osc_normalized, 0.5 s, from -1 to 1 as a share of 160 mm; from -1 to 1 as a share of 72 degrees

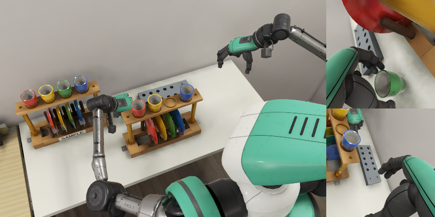R 460 -163 1166, -1 -2 -100, 71 70 -2, 80, tips 15 -1 124, 24 94 125, 6 94 125, -10 40 66, -21 39 60. L 615 210 891, 37 -1 -93, 1 100 -1, 59, tips 15 -10 124, 24 -84 125, 6 -84 125, -10 -41 66, -22 -39 60. Base. Camera -152 387 1946, 55 -25 -80, -40 -92 2

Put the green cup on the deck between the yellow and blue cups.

[0.000, 0.000, 0.000, 0.000, 0.000, 0.000, -0.67, 0.000, 0.000, 0.000, 0.000, 0.000, 0.000, 0.000, 0.000, 0.000, 0.000, 0.000, 0.000, 0.000, 0.000, 0.000, -0.002, -0.001, -0.039, 0.000, 0.000, 0.000, 0.36, 0.005, -0.033, -0.004, 0.001, 0.034, -0.004, 0.006, 0.030, 0.001, 0.000, 0.001, -0.006, 0.000, 0.000, 0.000, 0.000, 0.000, 0.000]
